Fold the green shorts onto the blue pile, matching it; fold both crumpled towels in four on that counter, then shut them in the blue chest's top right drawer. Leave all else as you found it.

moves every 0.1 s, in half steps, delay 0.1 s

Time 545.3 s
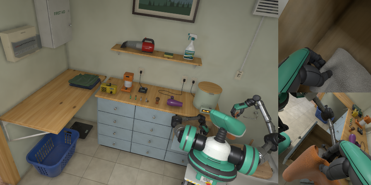C532 R733730558505600498402505521003t517541623i521560626m503558626r487552621l472554609e775728493 L700831605484597520409478535003t524458623i520438626m504443625r488448622l472445609e615766568

Lt495477489i500519493r500499500
Lt494488495i501514496m500504499r500497500l500498500
Lt492503500i501505499m500498500r500493500l500494500
L502498498t491508501i501502499m500497500r500493500l500494500
Lt490508501i500502499m500496500r500495500l500495500
Lt492505500i500502499
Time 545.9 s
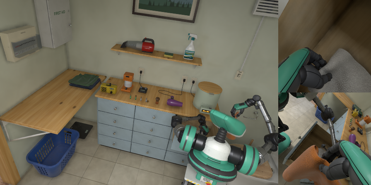C532 R733730558505600498402505521003t517541623i521560626m503558626r487552621l472554609e775728493 L700831605484597520409478534013t515467625i521439626m504439625r488440622l472438609e615766568

Lt495506500i500498499m500495500r500496500l500495500
L502498500t497505500m500497500
Lt499507500i500494500m500496500r500495500l500494500
L504498499t502503500r500496500
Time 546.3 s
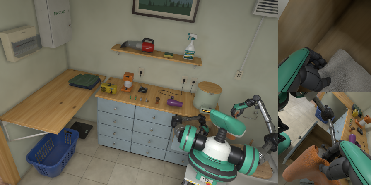C532 R733730558505600498402505521003t517541623i521560626m503558626r487552621l472554609e775728493 L700831605484597520409478534023t512473624i521436625m504435625r488436622l472433609e615766568

L504494499t503503500i500495501m500495500r500494500l500495500
L506486499500500498500t503503500i500495500m500495500r500494500l500495500
L505478497i500495500m500495500r500495500l500495500
L503472497500500498500t500506500i500493500m500494500r500494500l500493500
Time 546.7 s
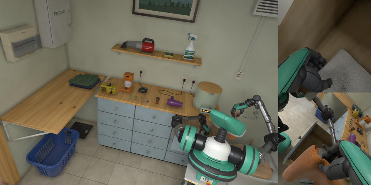C532 R733730558505600498402505521003t517541623i521560626m503558626r487552621l472554609e775728493 L702829604484597519409478535033t515477624i521430625m504430625r488429622l472427609e615765569

L502466498497500497500t500504500i500496500m500496500r500497500l500496500
L500464498495498497500t500504500i500497500m500496500r500497500l500497500
L499462496495496497500r500498500
L499458494495496497500i500499500l500499500e489480505
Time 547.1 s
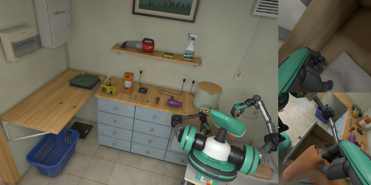C532 R733730558505600498402505521003t517541623i521560626m503558626r487552621l472554609e775728493 L702821604486598517408481534042t515482624i521425625m504424625r488424622l472422609e614763569

L497454495495496497500t500501500i500499500l500499500
L497450495495496497500r500499500
L490444494495496497500
L482436494495496497500
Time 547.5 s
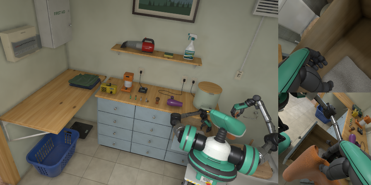C532 R733730558505600498402505521003t517541623i521560626m503558626r487552621l472554609e775728493 L701810603489598513406485532044t515482624i521424625m504424625r488423622l472422609e610759570

L467428497493494497500
L451420499491494498500
L436416498491494498500e444466496
L428416498493494497500
